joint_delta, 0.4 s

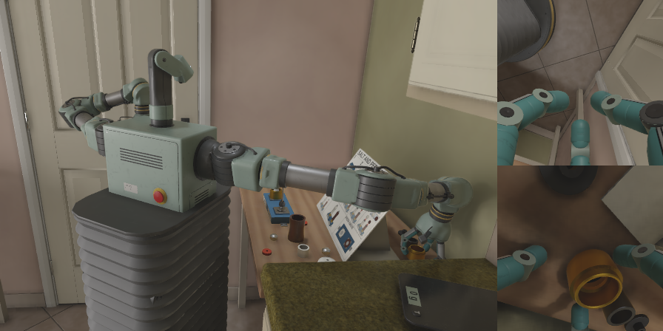R joints 107 90 -117 56 -99 94 73, 321 -730 25, 17 15 -97, 73 65 23, 67, tips 0 -42 147, 36 20 146, -36 21 146. L joints 95 73 -65 136 -120 139 104, 300 326 186, 0 0 -100, 1 100 0, 23, tips 0 20 147, 17 -10 147, -17 -10 147. Torso joints 296. Base. Camera -746 -648 605, 85 41 -33, 44 -89 4

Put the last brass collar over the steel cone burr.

R500500500500500500500478t500509500i493496500m508495500 L500500500500500500500501t500501500i500500501m500500500 B500500500
